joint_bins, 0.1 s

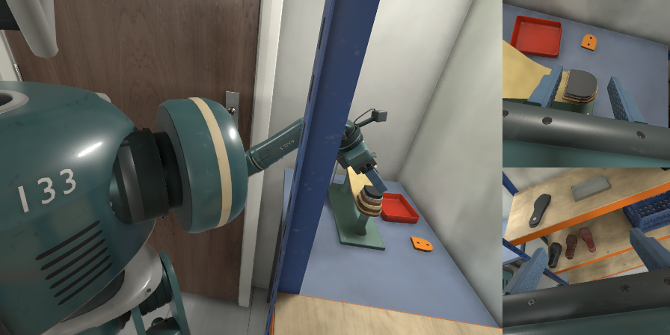R joints 93 111 -50 135 -41 58 -12, 301 -262 393, 61 66 -43, 72 -69 -5, 110. L joints -48 21 103 125 -117 88 3, 61 657 185, 42 57 -70, 80 -60 -1, 61. Torso joints 387. Base. Camera 347 116 496, -73 46 -50, 49 87 7

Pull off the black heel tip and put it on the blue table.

128 128 128 128 128 128 128 255 129 127 125 127 126 125 127 142 128 128 128 128
